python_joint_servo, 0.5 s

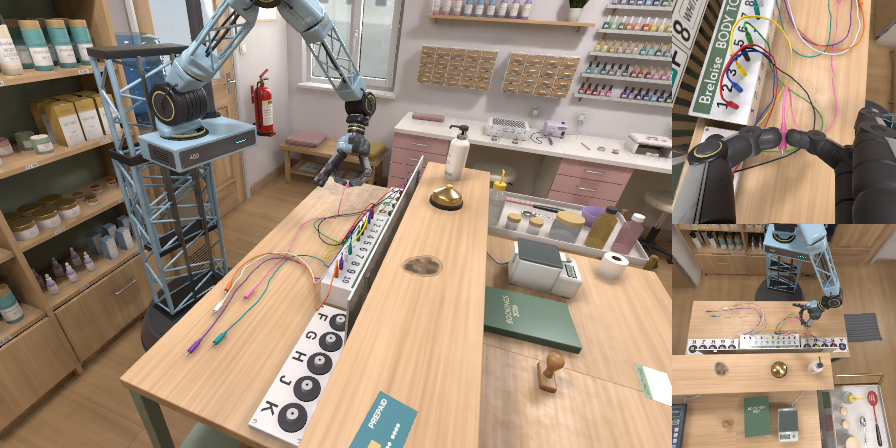R joints -9 41 35 112 -60 64 -118, 597 226 157, 18 -48 -86, -94 -34 0, 4, tips 0 -15 158, 30 104 173, 0 12 160, -30 98 175. Torso joints 593. Camera 1168 -727 682, -46 72 -52, 83 56 4
arm.servo_j([-0.154, 0.717, 0.612, 1.963, -1.048, 1.113, -2.054])
arm.gripper.move(0.004)
arm.move_thumb(0.000, -0.015, 0.158)
arm.move_index(0.030, 0.104, 0.173)
arm.move_middle(0.000, 0.012, 0.160)
arm.move_ring(-0.030, 0.098, 0.175)
torso.move(0.593)

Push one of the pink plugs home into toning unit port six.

arm.servo_j([-0.130, 0.713, 0.435, 2.048, -1.355, 1.166, -2.026])
arm.gripper.move(0.000)
arm.move_thumb(0.000, -0.007, 0.154)
arm.move_index(0.030, 0.109, 0.170)
arm.move_middle(0.000, -0.001, 0.153)
arm.move_ring(-0.030, 0.095, 0.176)
